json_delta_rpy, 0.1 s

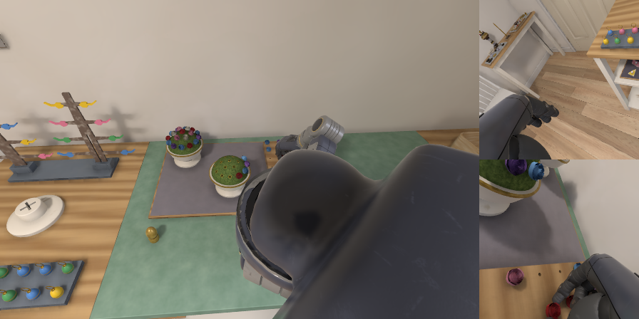R 230 -685 53, -4 -17 -99, 98 -21 0, 9, tips 15 29 125, 16 62 125, 6 44 72, -10 40 64, -22 40 58. L 422 442 294, 0 0 -100, -100 0 0, 96, tips 15 12 123, 21 -106 124, 4 -106 125, -13 -107 122, -28 -104 102. Base. Head -60 43. Camera 73 -72 638, 36 -63 -68, -87 -50 0

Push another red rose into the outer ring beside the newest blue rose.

{"right": {"position": {"x": -0.2, "y": 0.0, "z": 7.7}, "grip": 0.00, "middle": {"middle_x": 0.0, "middle_y": 0.1, "middle_z": -1.2}, "ring": {"ring_x": -0.1, "ring_y": 1.0, "ring_z": -1.2}}}
